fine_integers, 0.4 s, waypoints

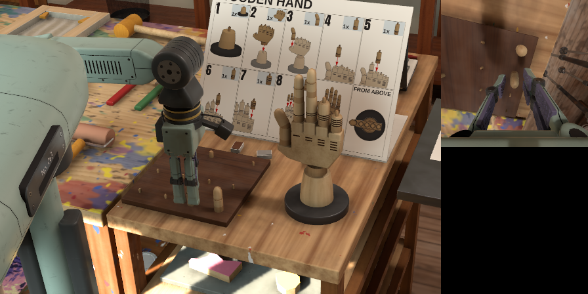R 497 -242 49, 0 0 -100, -99 15 0, 34. Base. Camera -573 -428 799, 84 10 -53, 8 -100 -6
49678,-24201,4857,-20448,23800,50,3359,0,0,0

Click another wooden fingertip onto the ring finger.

49678,-24201,4257,-20407,23921,60,0,32,-38,0
